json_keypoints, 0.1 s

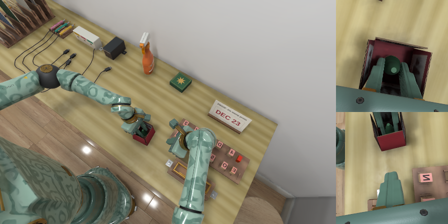R 511 -241 1013, -13 51 -85, 97 24 -1, 0. L 485 -95 921, 7 -35 -93, -97 -23 1, 26. Base. Camera 337 -372 1734, 34 28 -90, 66 -75 1
{"right": {"points": [526.6, -302.6, 1114.6, 501.1, -243.6, 1012.8, 520.5, -238.8, 1012.6]}, "left": {"points": [476.0, -53.3, 1033.3, 462.3, -100.6, 921.5, 507.2, -90.2, 921.1]}, "base": [0.0, 0.0, 0.000]}

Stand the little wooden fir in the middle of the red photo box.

{"right": {"points": [526.6, -302.5, 1114.6, 501.0, -243.5, 1012.8, 520.4, -238.7, 1012.7]}, "left": {"points": [475.5, -52.7, 1027.8, 454.4, -101.6, 916.0, 513.9, -87.8, 915.4]}}
